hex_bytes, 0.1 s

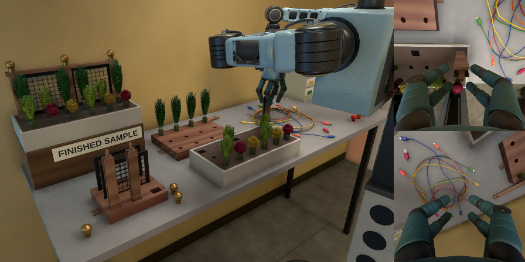R 308 298 1306, 0 100 0, -99 0 -12, 32, tips 19 -24 131, 19 24 131, -19 24 131, -19 -24 131. L 277 365 1092, 0 100 0, 80 0 60, 37, tips 19 27 130, 19 -26 131, -19 -20 129, -19 21 130. Base. Camera 552, 0 41 91, 100 0 0

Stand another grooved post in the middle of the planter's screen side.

800800800800800800B67800800800800800800800800800800800800800800800800800800ADA80080180D8008008008007F680E800800800800800800
